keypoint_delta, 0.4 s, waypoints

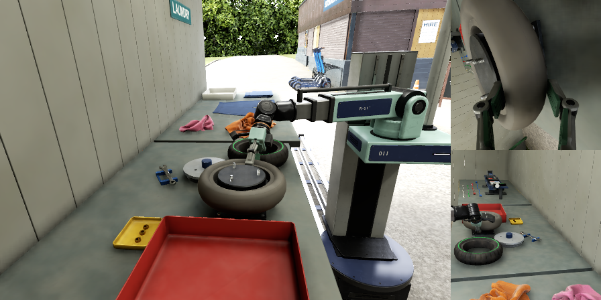R 72 352 752, -28 62 -74, 22 79 57, 59. Base. Camera 429, -1 36 93, 100 3 0

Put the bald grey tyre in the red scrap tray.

R500483500502507506498492494 B500500500
